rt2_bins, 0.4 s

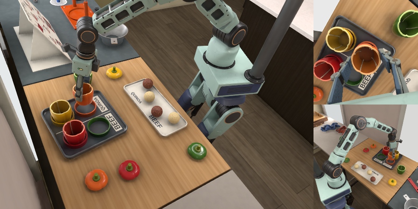R 640 70 124, 13 -6 -99, -38 -93 0, 73. Base. Camera 617 839 872, -25 -64 -73, -96 23 12

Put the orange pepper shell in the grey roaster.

0 126 130 125 128 128 125 124 128 128 128
